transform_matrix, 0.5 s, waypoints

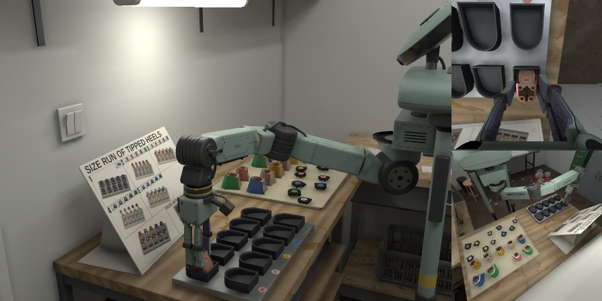R 572 533 925, 0 0 -100, -1 100 0, 41. Base. Camera 82 1337 1451, 44 -85 -29, -89 -46 -2
matrix: -1.000 -0.008 0.000 0.572 -0.008 1.000 -0.002 0.533 0.000 -0.002 -1.000 0.925; gripper: 0.041
base: 0.000 0.000 0.000

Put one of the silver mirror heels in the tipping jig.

matrix: -1.000 -0.009 -0.001 0.572 -0.009 1.000 -0.003 0.533 0.001 -0.003 -1.000 0.931; gripper: 0.054
